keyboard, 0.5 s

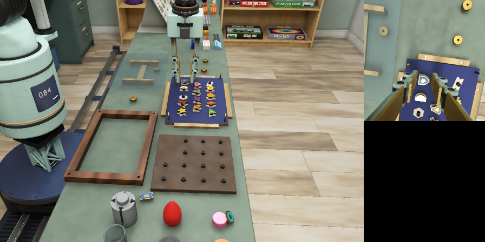R 12 551 1029, 0 100 1, 100 0 -5, 38. Base. Camera 589, 0 60 80, 100 0 0

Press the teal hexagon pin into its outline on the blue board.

> d1 r22 s5 x3
